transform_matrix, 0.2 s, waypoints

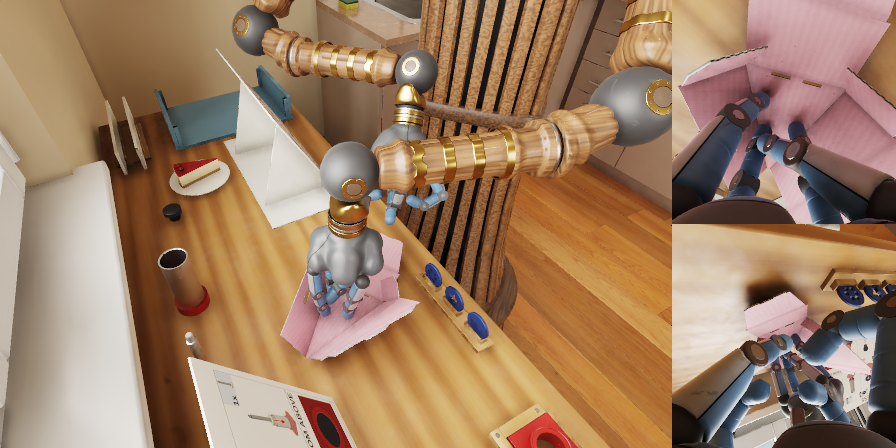R 484 -47 90, 62 9 -78, 72 32 61, 15, tips 0 1 178, 35 0 132, 0 35 132, -34 0 133. L 662 -70 29, 3 -5 -100, -79 60 -5, 0, tips 0 -28 160, 31 -6 189, -1 -37 190, -25 -4 188. Base. Camera 1064 135 646, -64 -34 -69, -44 90 -4
right matrix: -0.304 0.722 0.622 0.484 0.943 0.322 0.088 -0.047 -0.137 0.613 -0.778 0.090; gripper: 0.015; thumb: 0.000 0.001 0.178; index: 0.035 0.000 0.132; middle: 0.000 0.035 0.132; ring: -0.034 0.000 0.133
left matrix: -0.606 -0.794 0.033 0.662 -0.795 0.605 -0.046 -0.070 0.017 -0.054 -0.998 0.029; gripper: 0.000; thumb: 0.000 -0.028 0.160; index: 0.031 -0.006 0.189; middle: -0.001 -0.037 0.190; ring: -0.025 -0.004 0.188
base: 0.000 0.000 0.000

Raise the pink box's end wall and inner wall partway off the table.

right matrix: -0.275 0.749 0.603 0.460 0.954 0.290 0.074 -0.044 -0.120 0.596 -0.794 0.074; gripper: 0.014; thumb: 0.000 0.001 0.179; ring: -0.034 0.000 0.132
left matrix: -0.604 -0.796 0.041 0.662 -0.797 0.604 -0.030 -0.069 -0.001 -0.051 -0.999 0.023; thumb: 0.000 -0.029 0.159; index: 0.032 -0.007 0.190; middle: -0.001 -0.034 0.190; ring: -0.033 -0.004 0.190
